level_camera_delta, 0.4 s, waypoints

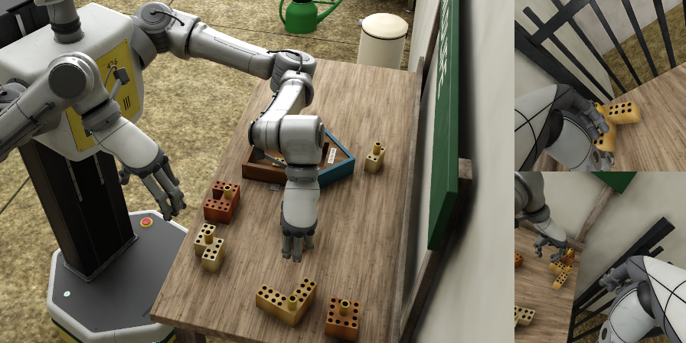R -190 683 655, 0 100 0, 82 0 -58, 104, tips 9 -10 133, 25 112 135, 7 113 135, -11 113 131. L 67 880 687, 3 100 2, 6 -2 100, 26, tips 15 -29 135, 26 -72 135, 7 -72 136, -11 -43 71. Camera 994, 0 70 72, 100 1 0

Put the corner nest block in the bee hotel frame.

R500500500500500500500 L496506401498485503499t500501500i500500500m500501500r500500499
